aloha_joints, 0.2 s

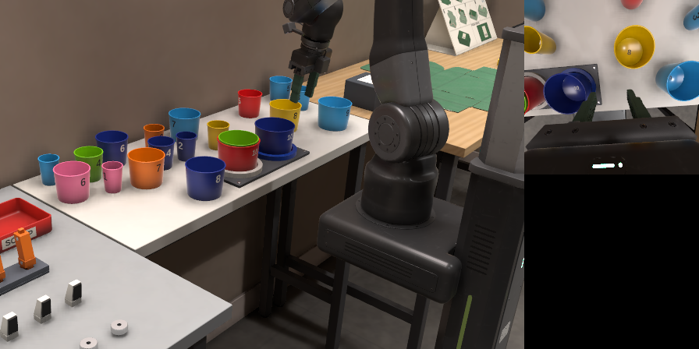R joints 18 23 104 5 45 -21, 437 -174 930, 16 1 -99, 1 -100 -1, 53. Torso joints 414. Base. Camera -489 1200 1478, 54 -72 -42, -78 -62 6
[0.307, 0.400, 1.811, 0.080, 0.779, -0.365, 0.48, 0.414, 0.000, 0.000, 0.000]

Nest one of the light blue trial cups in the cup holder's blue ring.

[0.428, 0.456, 1.735, 0.092, 0.806, -0.492, 0.48, 0.414, 0.000, 0.000, -0.001]
